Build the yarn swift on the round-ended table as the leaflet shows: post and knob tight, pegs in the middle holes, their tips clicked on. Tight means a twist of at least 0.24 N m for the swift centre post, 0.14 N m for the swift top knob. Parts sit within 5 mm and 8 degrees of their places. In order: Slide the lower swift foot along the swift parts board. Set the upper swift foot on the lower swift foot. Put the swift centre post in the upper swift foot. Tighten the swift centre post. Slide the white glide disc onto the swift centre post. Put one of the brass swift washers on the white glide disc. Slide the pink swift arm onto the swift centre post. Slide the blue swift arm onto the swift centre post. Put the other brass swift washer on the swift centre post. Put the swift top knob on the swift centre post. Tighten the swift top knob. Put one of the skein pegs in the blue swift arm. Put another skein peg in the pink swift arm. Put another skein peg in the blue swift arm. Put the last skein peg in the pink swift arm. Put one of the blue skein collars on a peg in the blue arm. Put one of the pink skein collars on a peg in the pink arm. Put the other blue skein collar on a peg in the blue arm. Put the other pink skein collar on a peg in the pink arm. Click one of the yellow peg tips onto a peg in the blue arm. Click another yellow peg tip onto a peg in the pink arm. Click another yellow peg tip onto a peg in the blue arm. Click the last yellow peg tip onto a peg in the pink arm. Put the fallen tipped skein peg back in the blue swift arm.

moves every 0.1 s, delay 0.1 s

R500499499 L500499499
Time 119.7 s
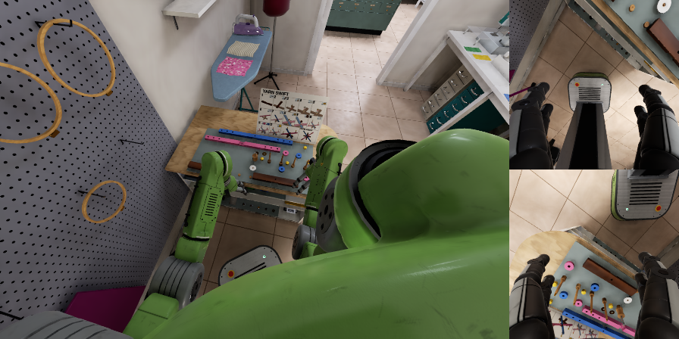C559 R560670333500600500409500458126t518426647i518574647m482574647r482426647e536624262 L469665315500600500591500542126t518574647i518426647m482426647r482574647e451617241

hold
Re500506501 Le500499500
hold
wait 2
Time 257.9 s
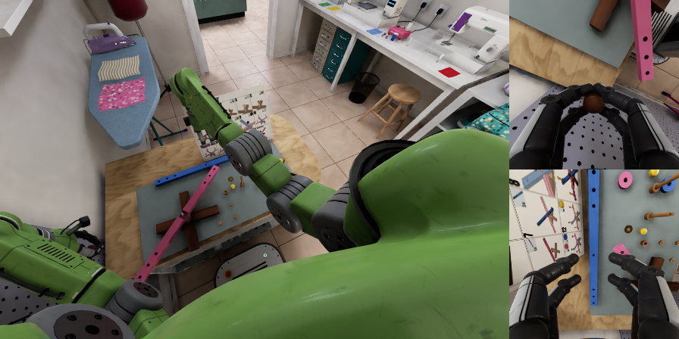C559 R444644371501600499542499409043t518470647i518529646m482529646r482471646e493590313 L370643261500600500574500433000t519505646i518492645m482487647r482512646e433608227

R500556497
R500553498
R500545498
R500533498
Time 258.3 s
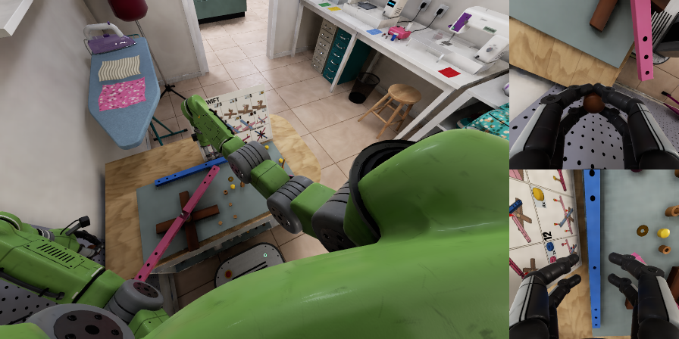C559 R444667372501600499541499409043t518470647i518529646m482529646r482471646e493599313 L370643261500600500574500433000t519505646i518492645m482487647r482512646e433608228

R500521498
R500511498
R501504499
hold
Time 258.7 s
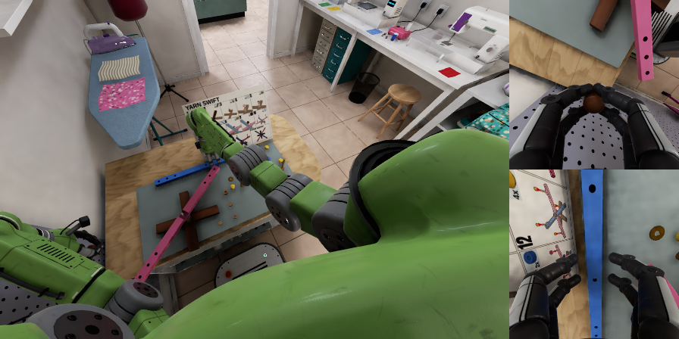C559 R443675371500600500541500409043t518470647i518529646m482529646r482471646e493601313 L370643261500600500574500433000t519505646i518492645m482487647r482512646e433608227

R501500499
hold
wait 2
R501511498
R501521498
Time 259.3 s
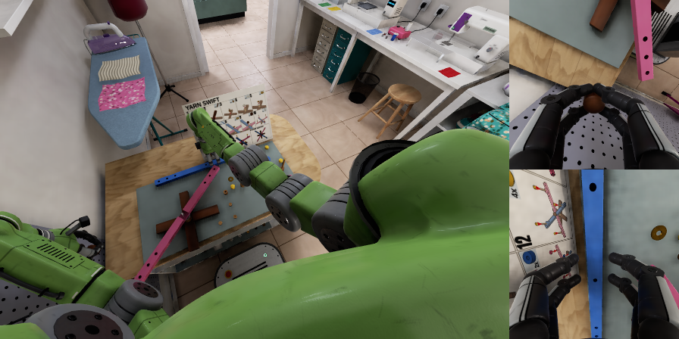C559 R443675371500600500541500409043t518470647i518529646m482529646r482471646e493601313 L370643261500600500574500433000t519505646i518492645m482487647r482512646e433608228

R501523498
R501517499
R501511499
R501505500
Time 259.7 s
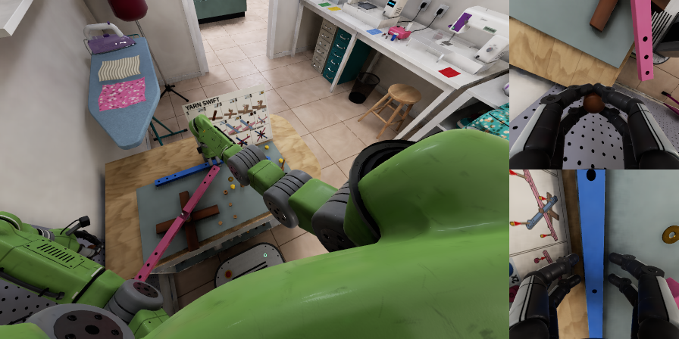C559 R443684371500600500541500409043t518470647i518529646m482529646r482471646e492602314 L370643261500600500574500433000t519505646i518492645m482487647r482512646e433608227

hold
R502500499
hold
hold
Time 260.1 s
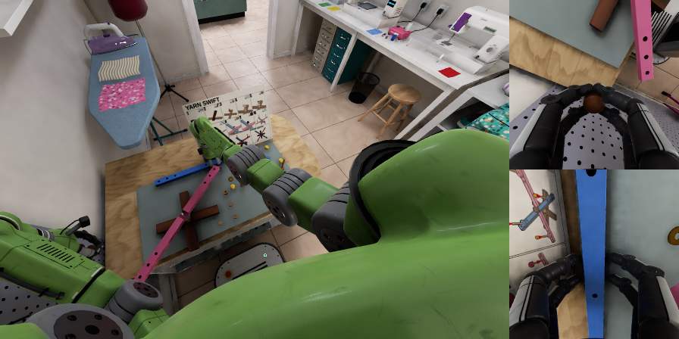C559 R443685371500600500541500409043t518470647i518529646m482529646r482471646e492602314 L370643261500600500574500433000t519505646i518492645m482487647r482512646e433608228

Rt500503500i500498500m500498500r500502500
Rt500505500i500496500m500496500r500505500
Rt500505500i500496500
Rt500505500i500496500m500496500r500505500
Rt500505500i500496500m500496500r500505500
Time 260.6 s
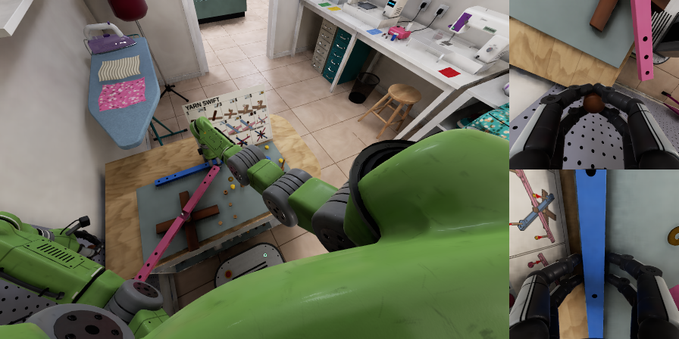C559 R443685371500600500541500409034t518475647i518526646m482526646r482475646e492602314 L370643261500600500574500433000t519505646i518492645m482487647r482512646e433608228

Rt500505500i500496500m500496500r500504500
Rt500501500i500496500m500496500r500505500
Ri500496500m500496500r500501500
Rt500506498i500494498m500494498r500507498
Rt500517493i500480492m500480492r500522491
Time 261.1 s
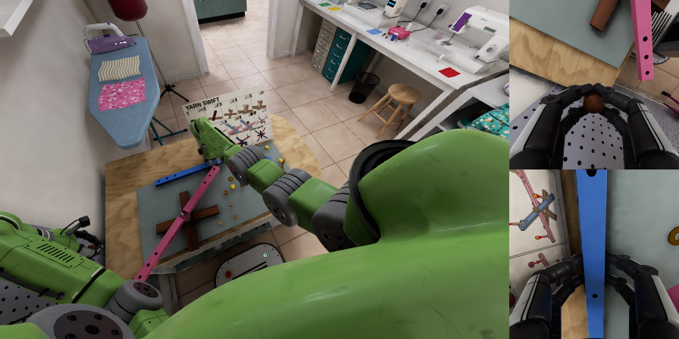C559 R443685371500600500541500409028t518478647i518522647m482522646r482478647e492602314 L370643261500600500574500433000t519505646i518492645m482487647r482512646e433608228

Rt500526488i500467484m500468484r500535483
Rt500528487i500464481m500465482r500537480
Rt500526488m500465482
Rr500535481
R501498499
R501497499
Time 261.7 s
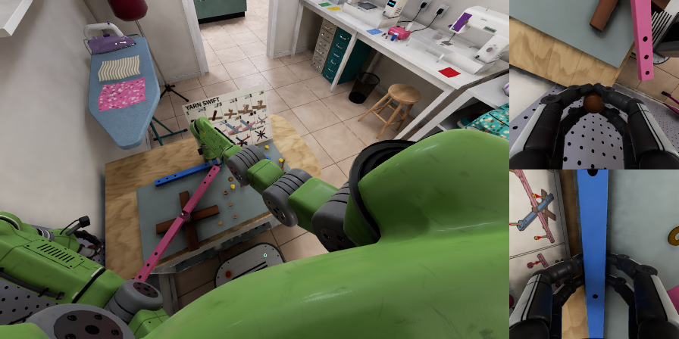C559 R443685371500600500541500409023t518481646i518521646m482521645r482481646e492602314 L370643261500600500574500433000t519505646i518492645m482487647r482512646e433608227

hold
R501498499
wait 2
R501486499500502500500
R501472499500505500500
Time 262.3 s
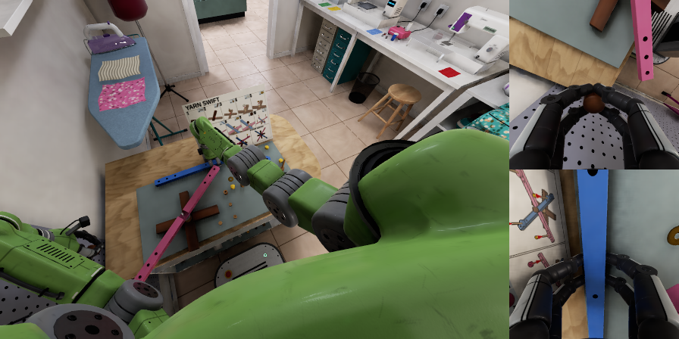C559 R443685371500600500541500409023t518481646i518521646m482521646r482481646e493602313 L370643261500600500574500433000t519505646i518492645m482487647r482512646e433608227

R500458496500508500500
R501451491500511500500
R499449482500513500500
R498454471499514500500
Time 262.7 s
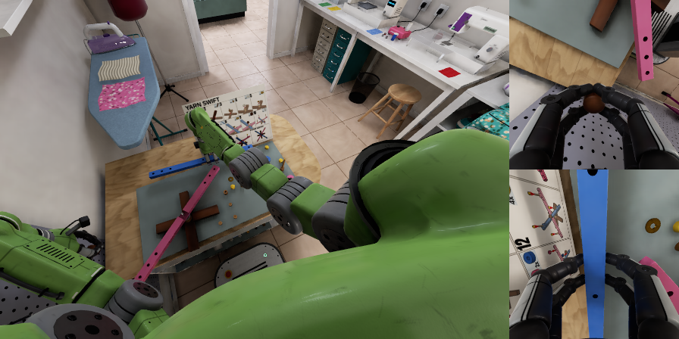C559 R443667368500600501529501404023t518481646i518521646m482521646r482481646e495602309 L370643261500600500574500433000t519505646i518492645m482487647r482512646e433608227

R496466459499514500500
R494478451499514500500
R494489446499514499500
R494495444499514500500
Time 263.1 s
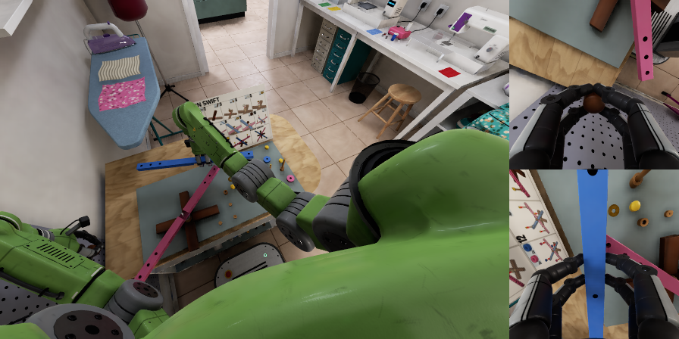C559 R441655352500600501509501400023t518481646i518521646m482521646r482481646e497605297 L370643261500600500574500433000t519505646i518492645m482487647r482512646e433608228

R494499443499514500500
R494499444499514500500
R494499444499514500500
R494500444499514500500
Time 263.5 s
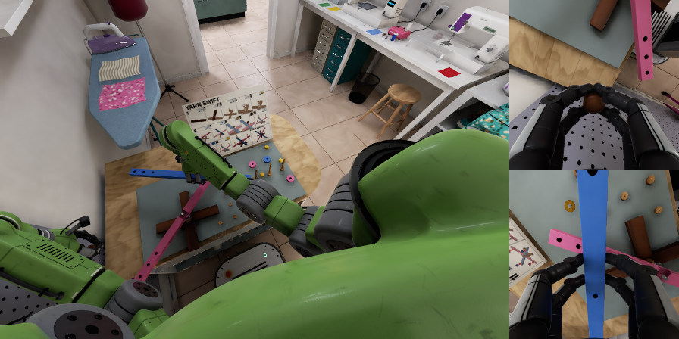C559 R438655329500600502489501401023t518481646i518521646m482521646r482481646e501611285 L370643261500600500574500433000t519505646i518492645m482487647r482512646e433608228

R494500444498514500500e506506476
R494500444499513500500e505505478
R495503446499513500500e505507480
R496506451499512500500e505508483
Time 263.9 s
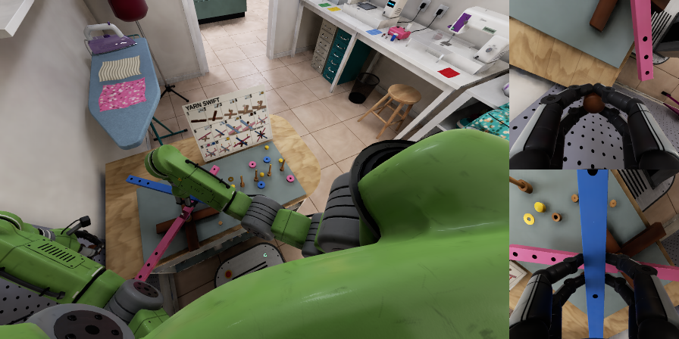C559 R435655306500600501470501405023t518481646i518521646m482521646r482481646e504614275 L370644261500600500574500433000t519505646i518492645m482487647r482512646e433609228

R497509465499510500500
R498510479499507500500
R500508490
R501503495500501501500
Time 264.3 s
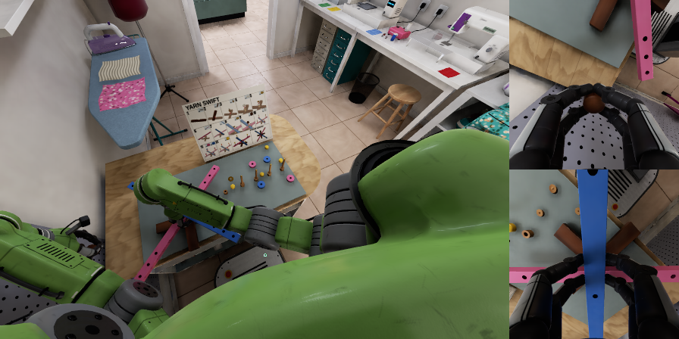C559 R434659293501600500458501409023t518481646i518521646m482521646r482481646e505617272 L370643261500600500574500433000t519505646i518492645m482487647r482512646e433608228

R501500498
R501499499500500501500
hold
hold
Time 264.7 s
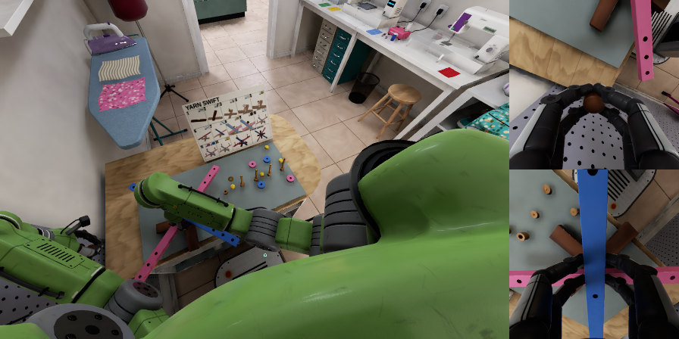C559 R434660292500600500457500410023t518481646i518521646m482521646r482481646e505618271 L370643261500600500574500433000t519505646i518492645m482487647r482512646e433608228

hold
hold
R501500500
hold
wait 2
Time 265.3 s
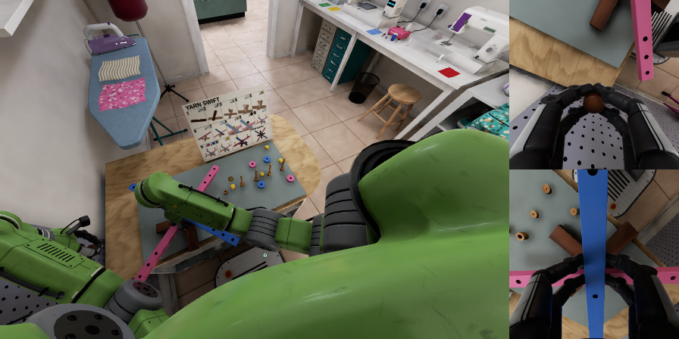C559 R434660292500600500457500410023t518481646i518521646m482521646r482481646e505618271 L370643261500600500574500433000t519505646i518492645m482487647r482512646e433608228

R502500499
R503501499500499501500
R503502500500499502500
R502503500
R502504500
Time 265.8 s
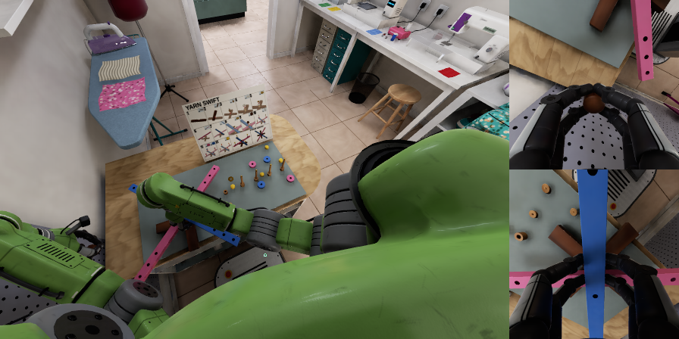C559 R434661292499600500458500409023t518481646i518521646m482521646r482481646e506619271 L370643261500600500574500433000t519505646i518492645m482487647r482512646e433608228

R501505499
R501505499
R501504500
R501504500
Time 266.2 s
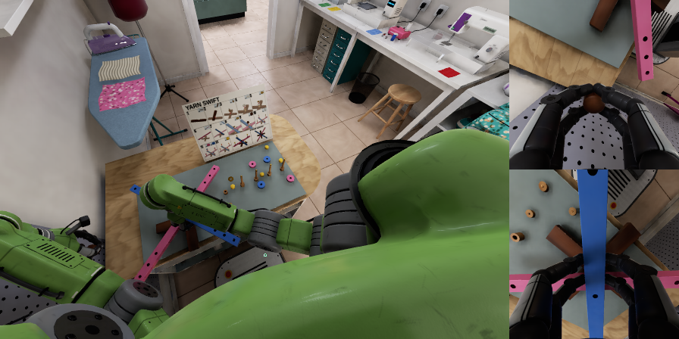C559 R434664292499600500458500409023t518481646i518521646m482521646r482481646e507620271 L370643261500600500574500433000t519505646i518492645m482487647r482512646e433608228

R501504500
R501504499
R501504499
R501504499
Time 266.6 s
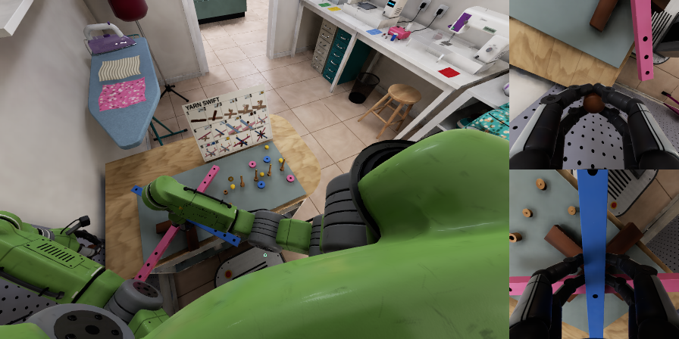C559 R434666292499600500458500409023t518481646i518521646m482521646r482481646e507621271 L370643261500600500574500433000t519505646i518492645m482487647r482512646e433608228

R501504500
R501504500
R502505500
R501505499
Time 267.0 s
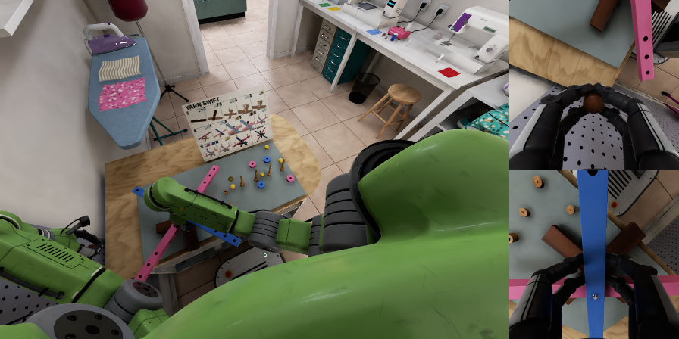C559 R434668292499600500458500409023t518481646i518521646m482521645r482481646e507622271 L370643261500600500574500433000t519505646i518492645m482487647r482512646e433608228

R501504500t500524489i500463481m500464481
R501503500
hold
hold
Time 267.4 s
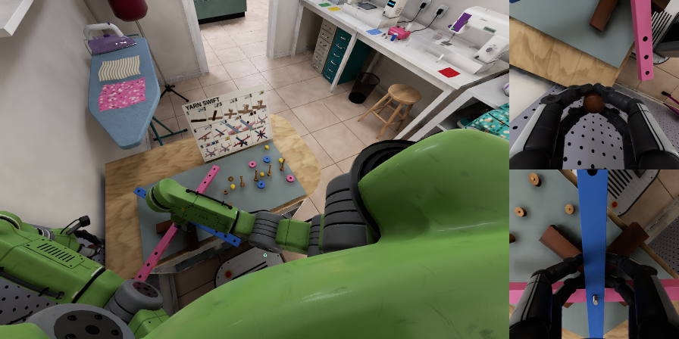C559 R434670292499600500458500409023t518481646i518521646m482521645r482481646e507623271 L370643261500600500574500433000t519505646i518492645m482487647r482512646e433608228

hold
R501499499t500513495i500480492m500480492r500519492
Rt500501500i500499500m500499500r500501500
Rt500499500i500501500m500501500r500499500
Rt500499500i500501500m500501500r500499500
Rt500498500i500501500m500501500r500499500
Rt500498500i500502500m500502500r500498500
Rt500492500i500507500m500507500r500492500
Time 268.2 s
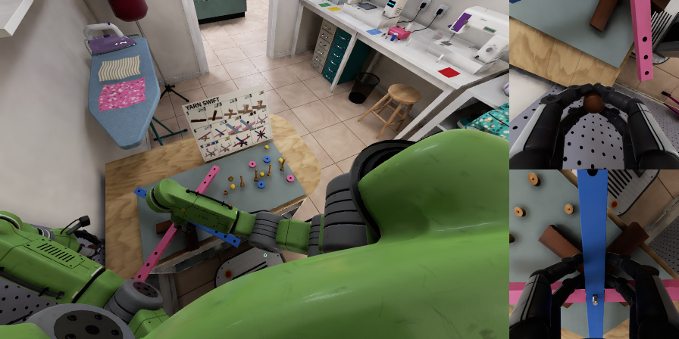C559 R434670292499600500458500409029t518478646i518523646m482523646r482478646e507623271 L369643261500600500574500433000t519505646i518492645m482487647r482512646e433608228

Rt500493500i500506500
Rm500504500r500495500
hold
R502493500500501500500t500505500i500496500m500496500r500505500
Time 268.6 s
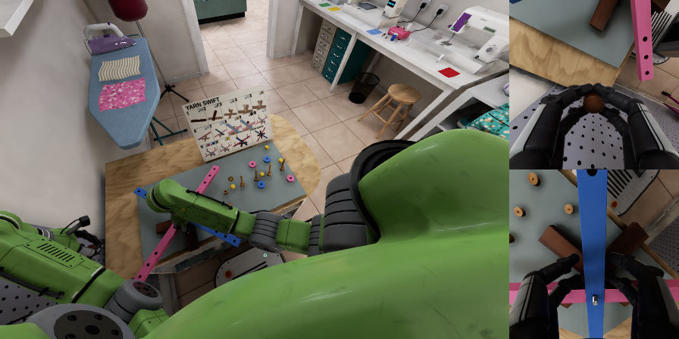C559 R434670292499600500458500409043t518471646i518529646m482529646r482471647e507623271 L369643261500600500574500433000t519505646i518492645m482487647r482512646e433608228

R502482500500503500500t500505500r500505500
R506477508500510500500t500505500i500496500m500496500r500505500
R513480521500522499500t500505500i500496500m500496500r500505500
R520490531500530499500t500505500i500496500m500496500r500505500
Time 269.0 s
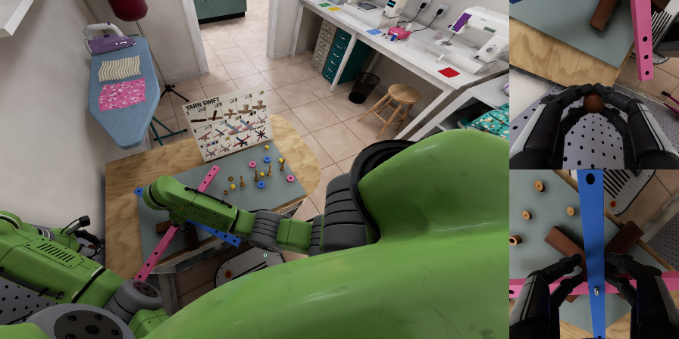C559 R435664295499600500449499414033t518476646i518525646m482525646r482476646e508621272 L370643261500600500574500433000t519505646i518492645m482487647r482512646e433608228

R523498537500534500500t500505500i500496500m500496500r500505500
R525505539500534500500t500505500i500496500m500496500r500505500
R525506541501534499500t500504500i500496500m500496500r500505500
R525506540501534499500t500504500i500496500m500496500r500505500
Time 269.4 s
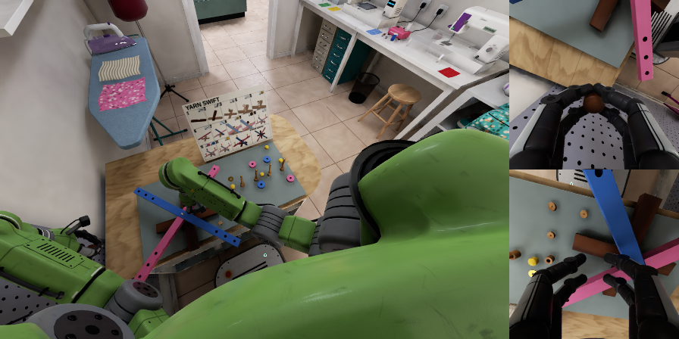C559 R445663310499600500414499448022t518483646i518520646m482520646r482482647e511623276 L369643261500600500574500433000t519505646i518492645m482487647r482512646e433608228

R525506540500534500500t500504500i500496500m500496500r500505500
R526506540500534500500t500504500i500496500m500496500r500505500
R526506540501534500500t500504500i500496500m500496500r500505500
R525506540501534499500t500504500i500496500m500496500r500505500
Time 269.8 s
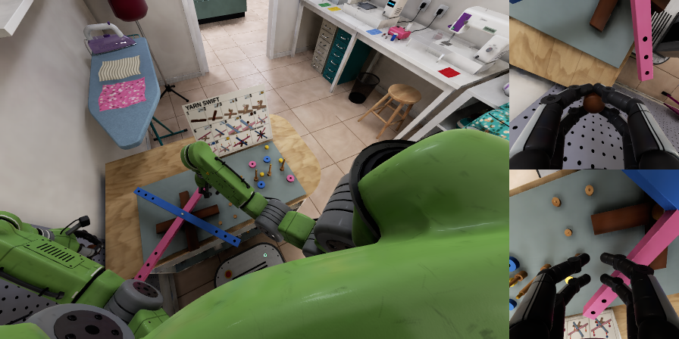C559 R455666327500600500400500496012t518488646i518516646m482516646r482488647e513625282 L369643261500600500574500433000t519505646i518492645m482487647r482512646e433608228

R525506540500534500500t500504500i500496500m500496500r500505500
R524507538500533500500t500504500i500496500m500496500r500505500
R523510536501532500500t500504500i500496500m500496500r500505500
R519512529501527500500t500504500i500496500m500496500r500503500
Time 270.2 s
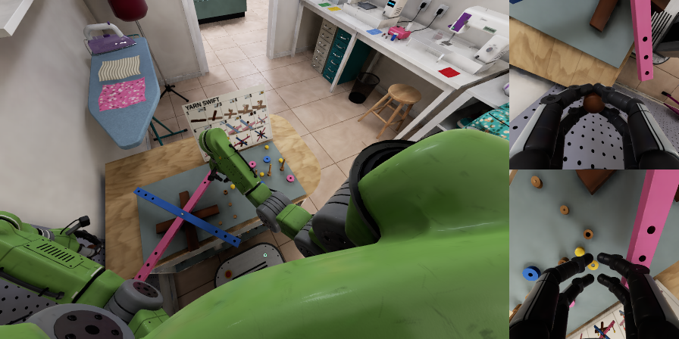C559 R465669344500600500410500543002t518493646i518511646m482511646r482494647e514626289 L369643261500600500574500433000t519505646i518492645m482487647r482512646e433608228

R512513518501519500500i500496500m500496500
R506511508501510500500i500495500m500496500
R503507503501504500500i500495500m500495500
Rt500504499i500496498m500496498r500505498
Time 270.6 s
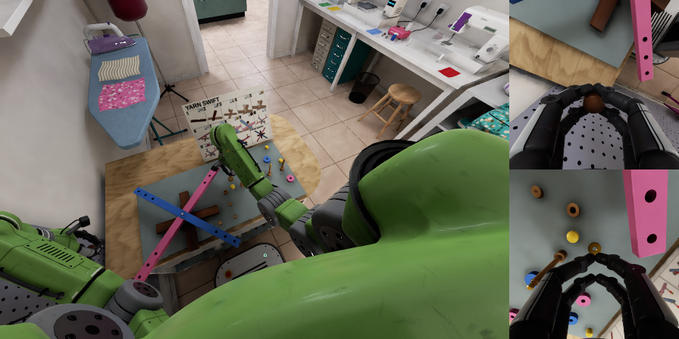C559 R469675351500600500423500564000t518495647i518508647m482508647r482495647e515628291 L369643261500600500574500433000t519505646i518492645m482487647r482512646e433608228

Rt500505498i500494497m500495497r500507497
R501500499t500504498i500495497m500496498r500506497
Rt500504498m500495498r500506497
hold
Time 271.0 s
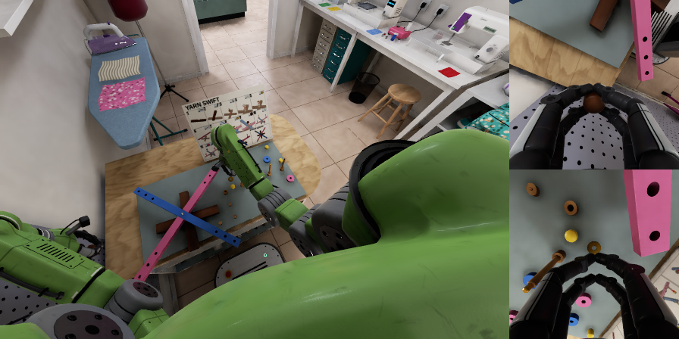C559 R469675351500600500423500564000t518496647i518508647m482508647r482495647e515628291 L369643261500600500574500433000t519505646i518492645m482487647r482512646e433608228

R500503500i500494498
R500511500
R501517500m500495498
R501520499t500503498i500495498
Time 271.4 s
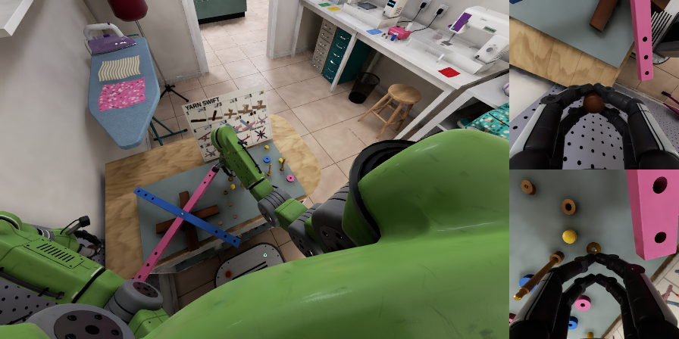C559 R469679351501600500423500564000t518496647i518508647m482508647r482496647e515629291 L369643261500600500574500433000t519505646i518492645m482487647r482512646e433608228

R501518499
R501514499r500505498
R500508501
R499503505m500496498
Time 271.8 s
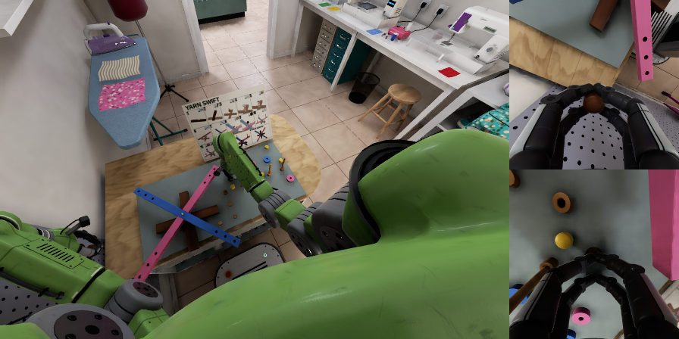C559 R469685352500600500423500564000t518495646i518507646m482508647r482495647e515630291 L369643261500600500574500433000t519505646i518492645m482487647r482512646e433608228

R499502507t500513494i500483491m500483491r500518490
R499502509t500522487i500471481m500470481r500530479
R499498507t500526484i500465476m500465476r500535474
R500490504r500535475
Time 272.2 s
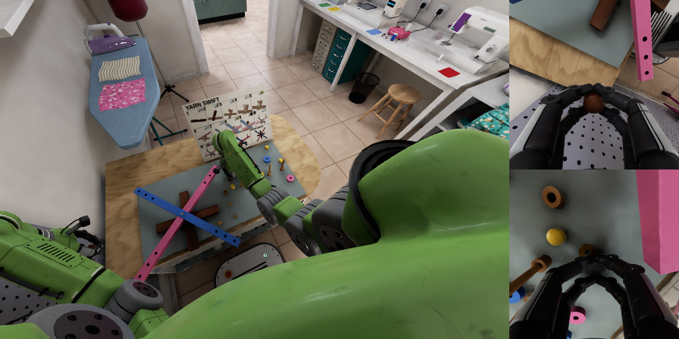C559 R468685355500600500423500564000t518497645i518507646m482507645r482497645e514629293 L369643261500600500574500433000t519505646i518492645m482487647r482512646e433608228

R501478501
R502465499
R501457499
R500454499
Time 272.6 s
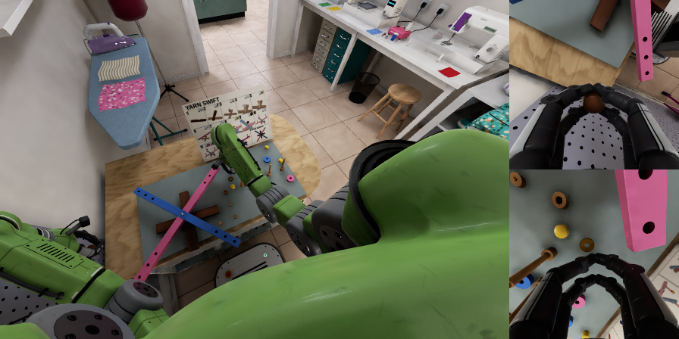C559 R468672355500600501423499564000t518497645i518507646m482507645r482497645e513626294 L369643261500600500574500433000t519505646i518492645m482487647r482512646e433608228

R500458500
R500467500t500521487i500469480m500469480r500531479
R501480500t500515491i500477487m500478487r500522486
R501490500t500508495i500487493m500487493r500513492
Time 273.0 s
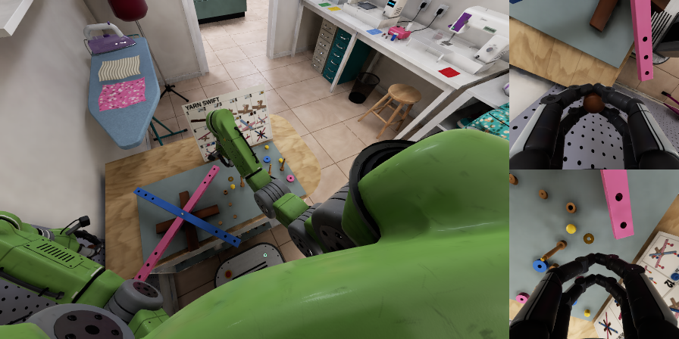C559 R468659355500600501423500564000t518497645i518507646m482507645r482497646e512621296 L369643261500600500574500433000t519505646i518492645m482487647r482512646e433608228

Rt500500499i500497499m500498499r500502498
Rt500500499i500499499m500499499r500501499
Rm500499499
Rt500498500i500502500m500502500r500499500
Rt500484505i500518505m500517505r500482505
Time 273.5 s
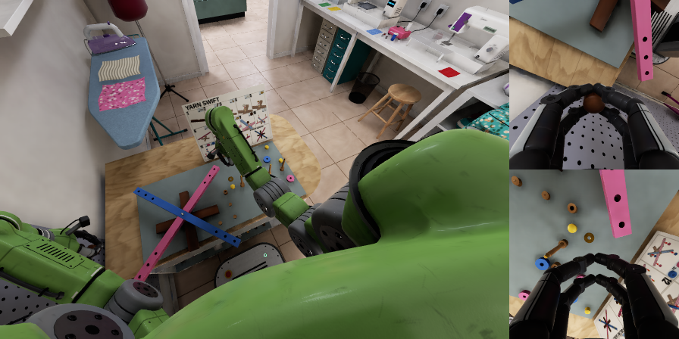C559 R468658355500600500423500564000t518494646i518508646m482509646r482495646e511620296 L369643261500600500574500433000t519505646i518492645m482487647r482512646e433608228

Rt500456508i500536507m500543507r500464507
Rt500440502i500557502m500552503r500441503
Rt500450495i500551496m500548496r500447496
Rm500530494r500465493
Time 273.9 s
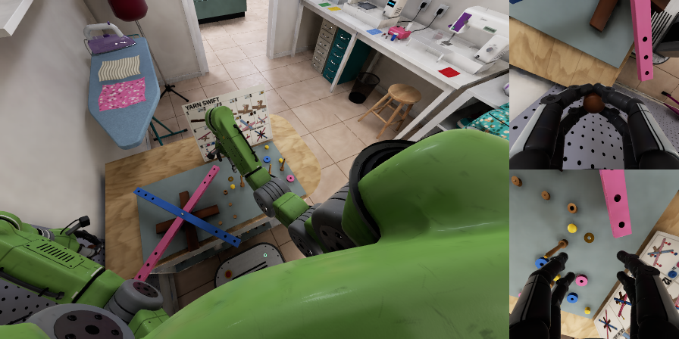C559 R468658355500600500423500564112t518435651i518562651m482561651r482440652e511620296 L369643261500600500574500433000t519505646i518492645m482487647r482512646e433608228

Rt500490496
Ri500504498m500505498
Ri500501499m500501499
R501495499t500506500i500494500m500494500r500505500
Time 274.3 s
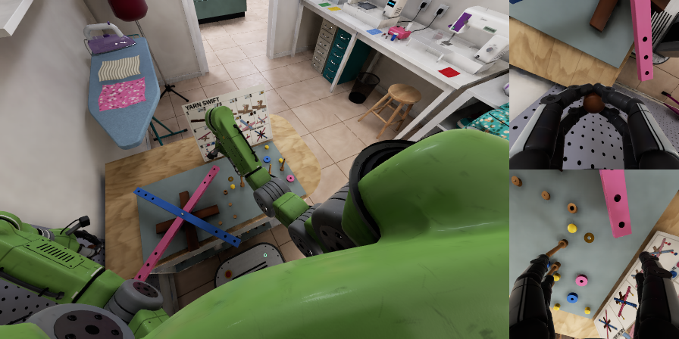C559 R468658355500600500423500564126t518425647i518575647m482575647r482425647e511620296 L369643261500600500574500433000t519505646i518492645m482487647r482512646e433608228

R501488499t500512500i500488500m500489500r500512500
R501481499t500512499i500489499m500489499r500511499
R501477499t500509499i500491499m500491499r500510499
R501473500t500506500i500490499m500490499r500511499
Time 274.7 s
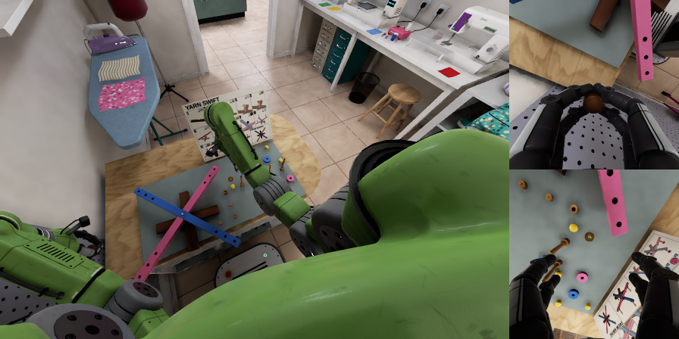C559 R468651355500600501423500564107t518439646i518561647m482561647r482439647e511616297 L369643261500600500574500433000t519505646i518492645m482487647r482512646e433608228

R501470500t500505500i500488500m500489500r500512500
R501468499t500505500i500488500m500488500r500512500
R501467499t500506500i500488497m500488498r500513496
R501470499t500508500i500488493m500488494r500512492
